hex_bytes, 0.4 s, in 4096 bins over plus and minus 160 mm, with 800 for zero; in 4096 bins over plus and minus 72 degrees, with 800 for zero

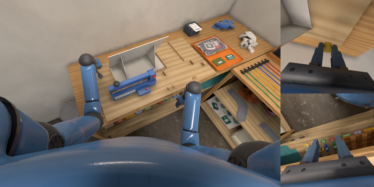R 279 755 308, 0 100 0, -94 0 -33, 45. L -308 661 554, -12 85 51, -91 11 -40, 24. Base. Camera 1592, 0 89 46, 100 0 0

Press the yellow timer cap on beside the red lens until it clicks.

800800800800800800857AF253643388476C7EBFFF800800800
